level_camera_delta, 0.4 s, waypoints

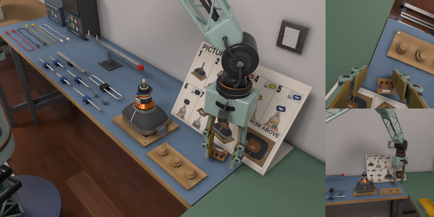R 186 648 637, 0 100 0, -83 0 56, 70. Base. Camera 710, 1 60 80, 100 -1 0

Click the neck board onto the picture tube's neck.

R504501556500491500500 B500500500
